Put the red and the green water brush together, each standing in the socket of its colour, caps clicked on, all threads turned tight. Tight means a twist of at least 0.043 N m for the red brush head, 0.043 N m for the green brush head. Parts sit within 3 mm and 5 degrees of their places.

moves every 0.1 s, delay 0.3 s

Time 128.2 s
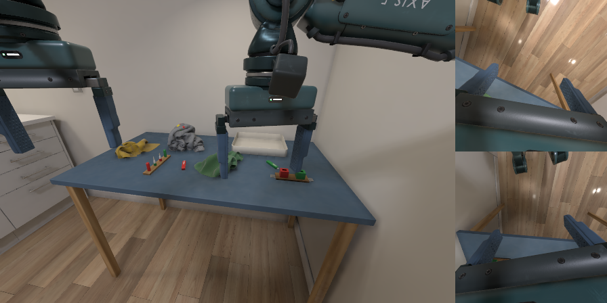C525 R514536308500600500401500485110e585495291 L442524306500600500401500485110e398488248 E491525

hold
R500498500 L500498500
R500493500e500493500 L500493500e500493500
R500487500e500486500 L500487500e500486500
R500481500e500481500 L500481500e500481500
R500477500e499479500 L500477500e501479500
R500475500e499478500 L500475500e501478500
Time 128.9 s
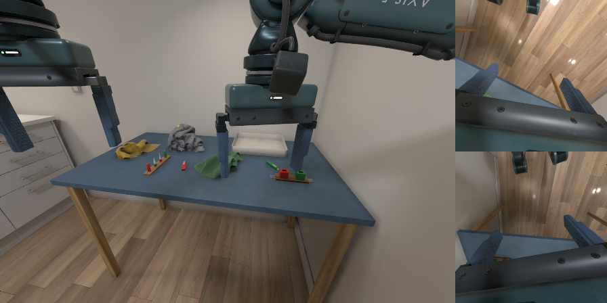C525 R514536308500600500401500485110e585496291 L442524306500600500401500485110e398489248 E491525

R500477499e499479500 L500477500e501479500
R500479500e500479500 L500479500e500480500
R500480500e500479500 L500480500e500480500
R500480500e500479500 L500480500e500480500
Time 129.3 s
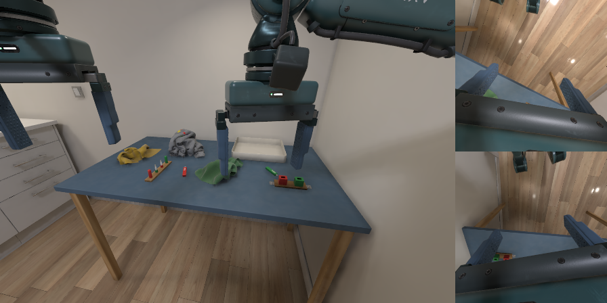C525 R514535308500600500401500485110e585496291 L442523306500600500401500485110e398489248 E491525

R500480500e500480500 L500480500e500480500
R500480500e500480500 L500480500e500480500
R500481500e500480500 L500481500e500480500
R500481500e500480500 L500481500e500480500
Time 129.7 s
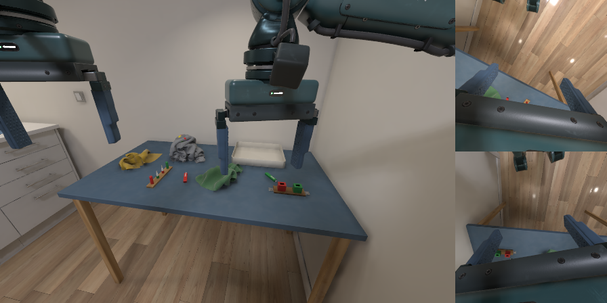C525 R514535308500600500401500485110e585496291 L442523306500600500401500485110e398488248 E491525

R500480500e500480500 L500480500e500480500
R500480500e500480500 L500480500e500480500
R500482500e500481501 L500482500e499481500
R500485500e501482501 L500485500e498481500
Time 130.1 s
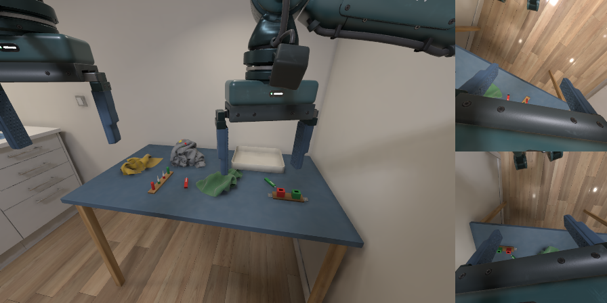C525 R514535308500600500401500485110e585496291 L442523306500600500401500485110e398488248 E491525

R500491500e501487501 L500491500e498486500
hold
hold
hold
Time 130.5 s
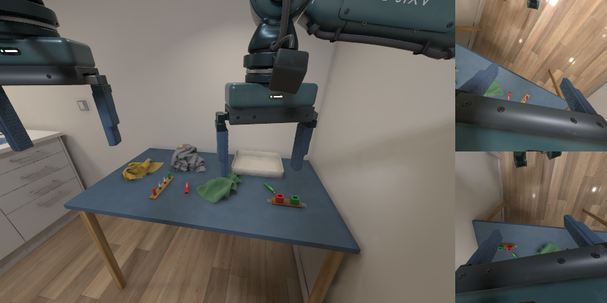C525 R514536308500600500401500485110e585496291 L442524306500600500401500485110e398488248 E491525

hold
hold
B501501497
B503503490
B505506481
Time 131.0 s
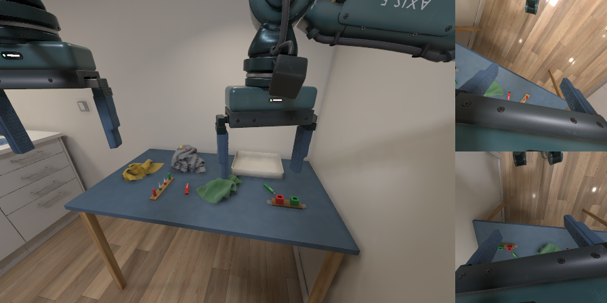C525 R514537308500600500401500485110e585495292 L442525306500600500401500485110e398488248 E491525

B507509473
B509511465
B512513458
B514515450
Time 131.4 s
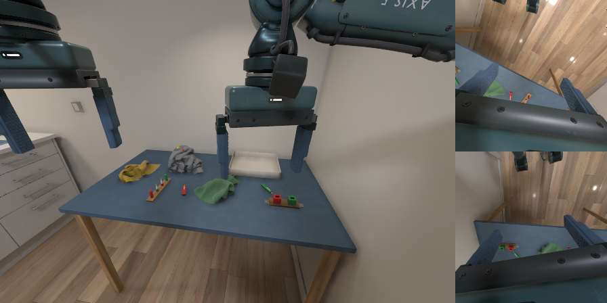C525 R514536308500600500401500485110e585495292 L442524306500600500401500485110e398488249 E491525

B515517443
B517518438
B519520433
B520521428
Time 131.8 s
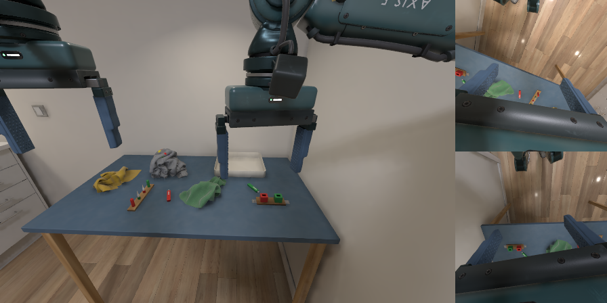C525 R514536308500600500401500485110e586495291 L442524306500600500401500485110e397488251 E491525

B521522425
B522523422
B523524420
B523524420
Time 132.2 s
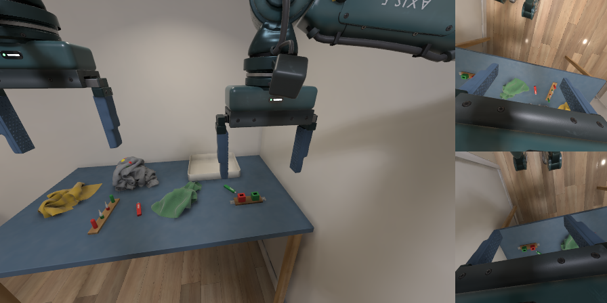C525 R514536308500600500401500485110e586495291 L442524306500600500401500485110e398488248 E491525

B523523419
B522523419
B522523421
B521522425
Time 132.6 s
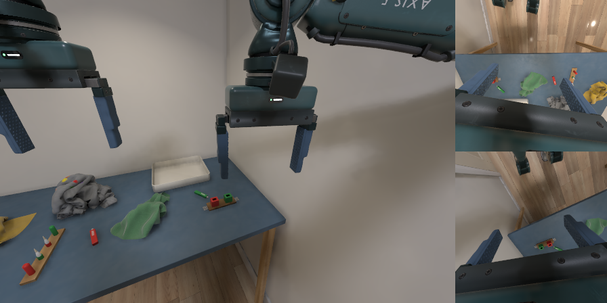C525 R514536308500600500401500485110e586495291 L442524306500600500401500485110e398488248 E491525

B520522427
B519521431
B518519436
B516517441
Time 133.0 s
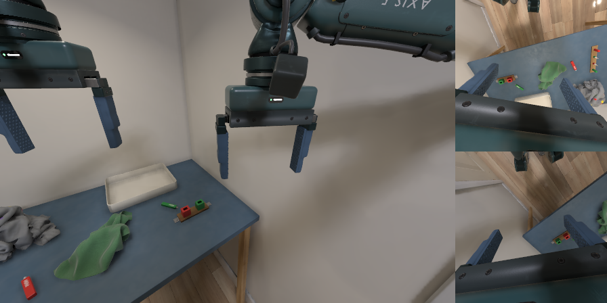C525 R514536308500600500401500485110e586495292 L442524306500600500401500485110e398488249 E491525

B514515448
B512514455
B510512463
B508509470
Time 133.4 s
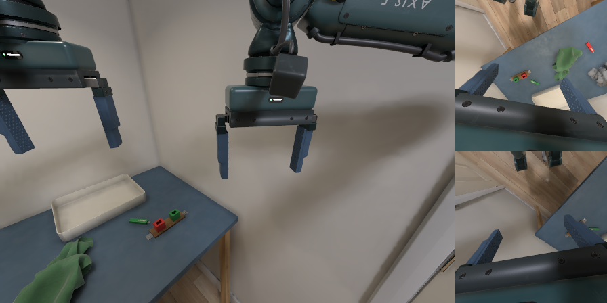C525 R514536308500600500401500485110e586495291 L442525306500600500401500485110e398488248 E491525

B506506478
B504504486
hold
hold
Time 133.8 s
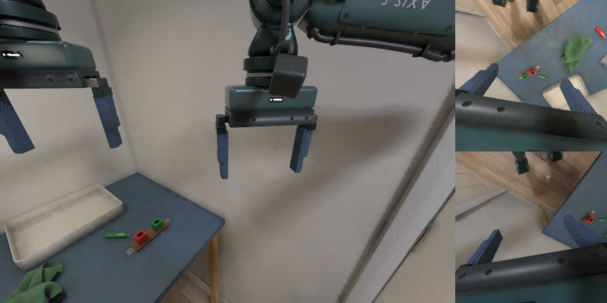C525 R514536308500600500401500485110e586495291 L442525306500600500401500485110e398488248 E491525

hold
hold
hold
hold
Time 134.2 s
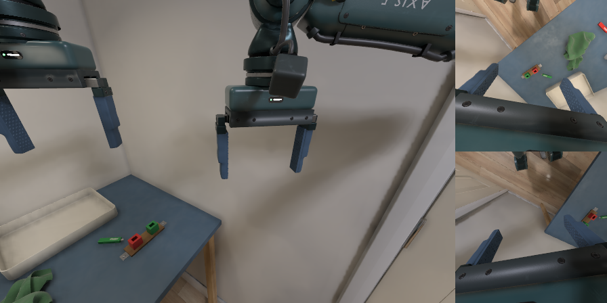C525 R514536308500600500401500485110e586495291 L442524306500600500401500485110e398488248 E491525

hold
E502502
E519516
E548541
E577567
E594582
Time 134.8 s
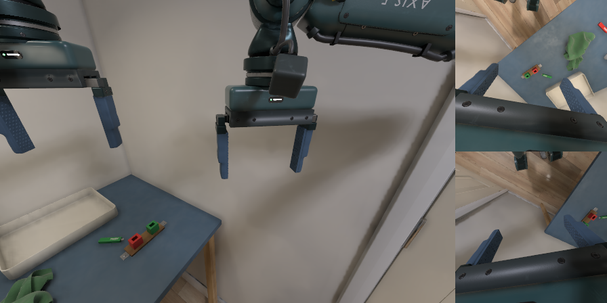C525 R514536308500600500401500485110e586495291 L443524306500600500401500485110e398488249 E491525

E591579
E567558
hold
hold
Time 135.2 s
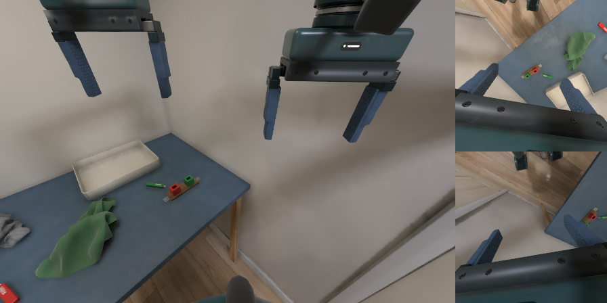C538 R535531303500600500401500512110e599490267 L466519320500600500401500513110e407483277 E507538

hold
hold
hold
hold
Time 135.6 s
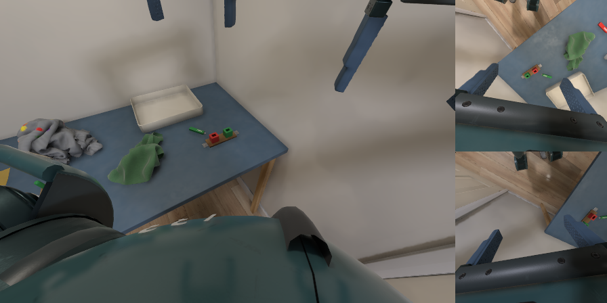C550 R551527295500600500406500534110e605486246 L487515327500600500406500534110e420479298 E519550

L500501500500501500460
L499506503500503501460e499506507
L498513507501507503460e499511514
L494521518502515505460
L491528529502521507460
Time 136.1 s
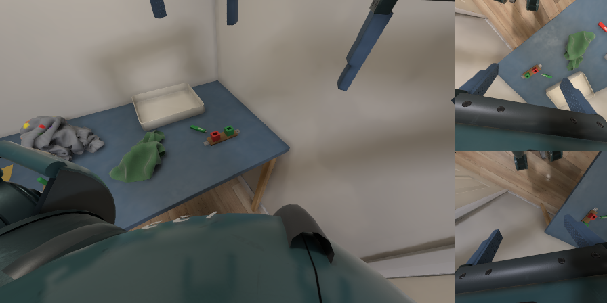C550 R551527295500600500406500535110e606486245 L487516327499600500407499536105e421479299 E520550

L489533536501525509460
L488534540501527510500
L488535542501527510500e508515517
L488536541500526510500e509515516
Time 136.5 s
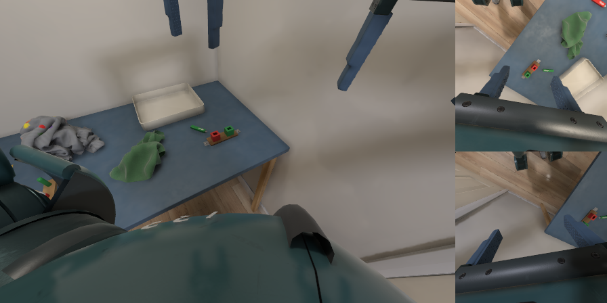C550 R551527295500600500406500535110e606486245 L485526337491600504419491558069e421484306 E520550

L488536540499526511500e510516516
L488537540498525511500e511517516
L489538538498523510500e511518516
L489539536498522510500e512518515
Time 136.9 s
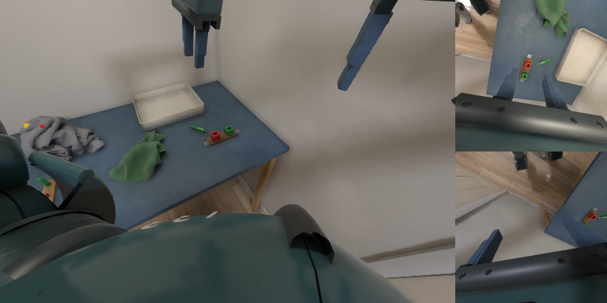C550 R551527295500600500406500535110e606486245 L480541355479597509451481585043e424491314 E520550

L490541535497521510500e513519515
L491542534497520510500e515521515
L491544531496519510500
L491546529496518509500e512531515
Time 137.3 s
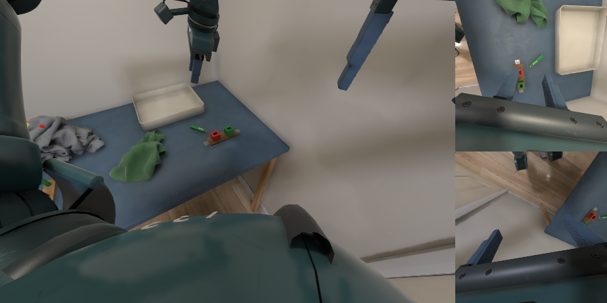C550 R551527295500600500406500535110e606486245 L475558371468594515486480597043e429499321 E520550

L492547526497516508500e512531514
L494548523497514508500e513533512
L495549520497512507500e513536511
L495550518497511506500
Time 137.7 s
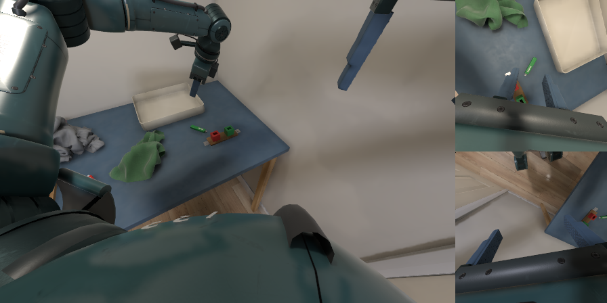C550 R551527295500600500406500535110e606486245 L471578385459589519516487598043e436511328 E520550

L496552515497510506500
L498552511497508505500
Re500500499 L499549507498506503500e513537502
L499544505499505502500
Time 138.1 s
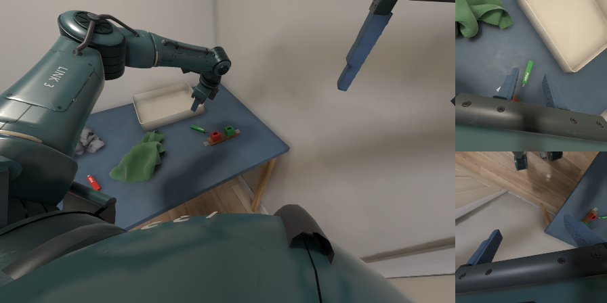C550 R551527295500600500406500535110e606486245 L469600393453586522535495594043e442526333 E520550

L499531502
L501518501500501501500
L500508501
L501503500
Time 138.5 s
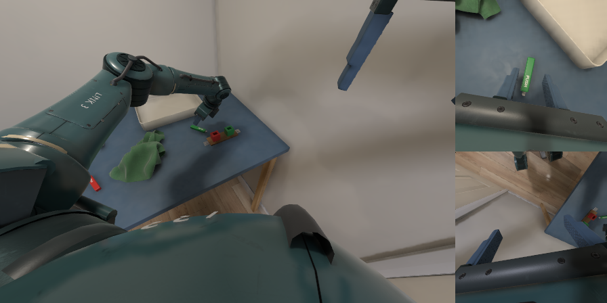C550 R551527295500600500406500535110e606486245 L468621396451584523543500590043e448542334 E520550

L500500500
hold
hold
L503500497
L505502494501501499500
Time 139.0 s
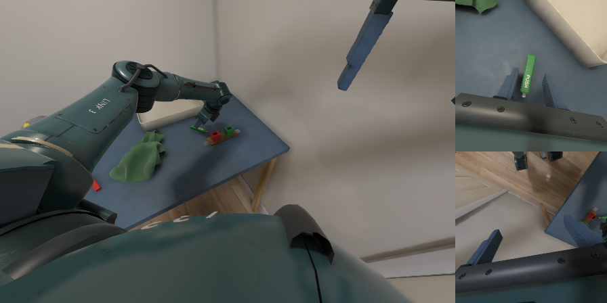C550 R551527295500600500406500535110e606486245 L468624396451584523543500590043e450545333 E520550

L504511496
L501519499
L500519499
L500512500
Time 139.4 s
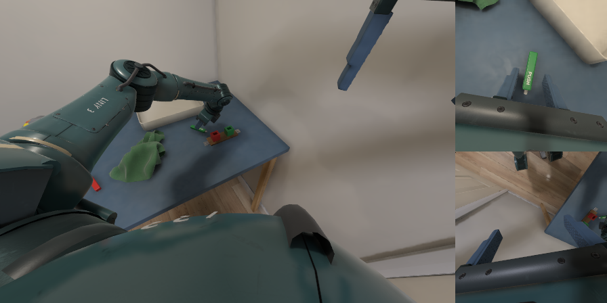C550 R551527295500600500406500535110e606486245 L469625395452584524544499590043e449545333 E520550

L500506500
hold
hold
L500499500500500500468
